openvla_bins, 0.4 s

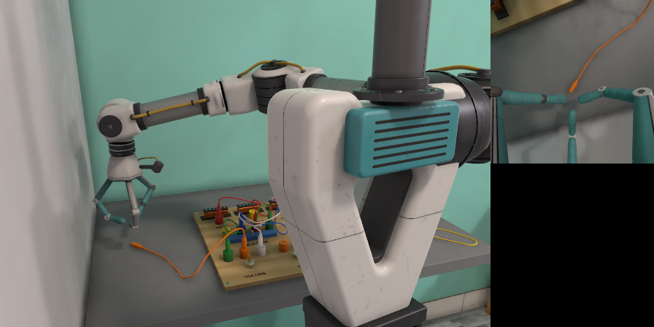R -288 169 990, 1 95 31, -52 27 -81, 24, tips 0 -18 168, 16 9 168, -16 9 168. Base. Camera 516, -1 -95 -31

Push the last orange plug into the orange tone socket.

128 131 129 128 128 128 34 128 128 128 128 128 128 128 128 128 128 128 128
